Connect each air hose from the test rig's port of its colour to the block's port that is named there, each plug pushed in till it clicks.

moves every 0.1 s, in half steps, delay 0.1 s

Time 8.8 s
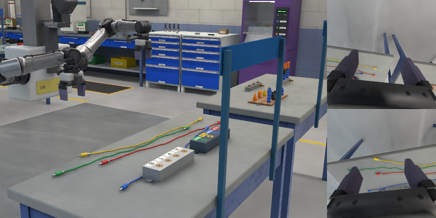C514 R401599686500600500555500584094e329566649 L469578853500600500554500584094e411536910

hold
B504500500
B515500500
B530500500
B545500500
B555501500
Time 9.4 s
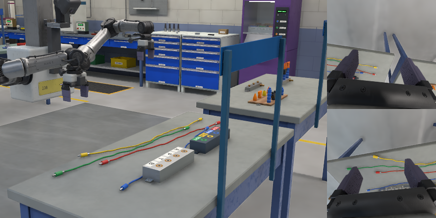C514 R406600682500600500555500584094e334566645 L475578849500600500554500584094e415536907

B561501499
B562500499
B558500500
B550500500
B539500500
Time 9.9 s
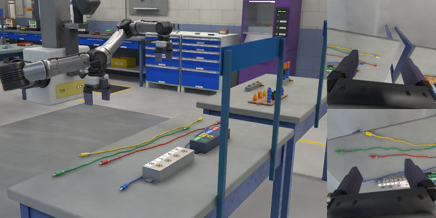C514 R433599665500600500555500584094e359566629 L502578831500600500555500584094e441536890

B525501500
hold
hold
hold
hold
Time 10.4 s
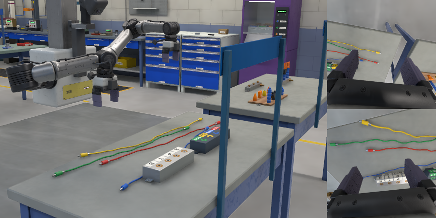C514 R440599661500600500555500584094e369566623 L509578827500600500555500584094e451536884

hold
hold
hold
hold
R500494500 L500494500
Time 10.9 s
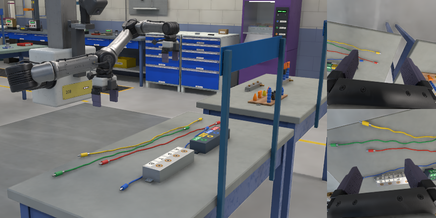C514 R440599661500600500555500584094e369566623 L509578827500600500555500584094e451536884

R500480500e500482500 L500480500e500482500
R500462500e500464500 L500462500e500464500
R500450500e500452500 L500450500e500452500
R502450499e500452500 L502450499e499452498
R500452500e500454500 L500452500e499454498
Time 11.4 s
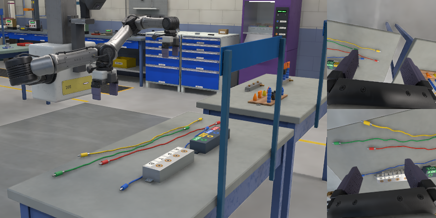C514 R440591661500600500555500584094e369559623 L509569827500600500555500584094e451530884

R500464500e500460500 L500464500e501460502
R500482500e499474498 L500480500e502474503
hold
hold
hold
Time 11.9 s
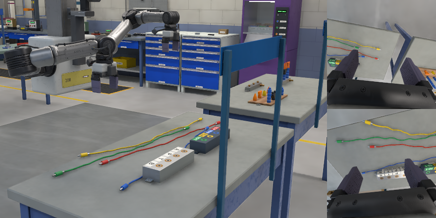C514 R440585660500600500555500584094e369551623 L509563827500600500555500584094e451521884

hold
R500498500
L501502502500498500500
L508506505500494500500
L515512509499490498500e510520508
L524522516496482498500e516538514
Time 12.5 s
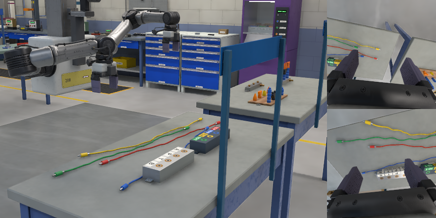C514 R440585661500600500555500584094e369551623 L510564828500600500552500585094e451522884

L533532519496474498500e521550518
L540542522496468498500e527562516
L547552523496464498500e532568513
L553566521496458498500e535580511
L556576517496454498500e539592509
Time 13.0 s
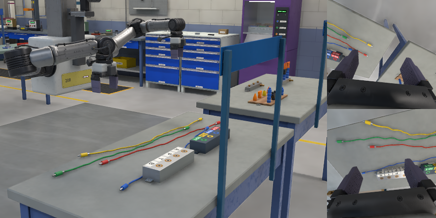C514 R440585661500600500555500584094e369551623 L520575833502600497528502596094e457535888

L557586512494450499500e543600501
L558594502497448499500e545604493
L559602492498448501500e549606481
L556606480501448502500e551608473
L551608468501448502500e549602462
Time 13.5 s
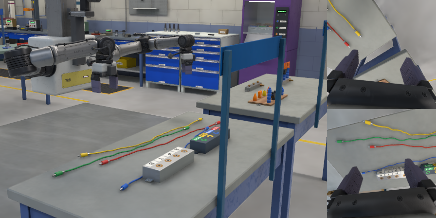C514 R440585661500600500555500584094e369551623 L535599834504600495483505598094e468561887

L545606455503450501500
L542602446504452500500
L535596438504454500500
L528588431506458499500
L522576430506464499500
